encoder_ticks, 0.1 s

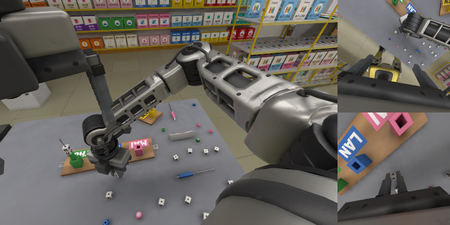R joints 90 23 -114 102 -96 66 132, 397 -68 34, 0 1 -100, -79 -61 0, 15. L joints 122 11 -80 104 -55 97 -83, 278 -22 368, 0 0 -100, 0 -100 0, 110. Torso joints 468. Base. Camera 106 -53 500, 59 -48 -65, -63 -78 0
3068,2314,746,3207,960,2796,3554,15,3438,2179,1136,3231,1420,3147,1109,110,468,0,0,2048

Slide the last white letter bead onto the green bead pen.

3101,2310,783,3142,1028,2838,3416,0,3438,2179,1136,3231,1419,3147,1108,110,468,0,0,2048
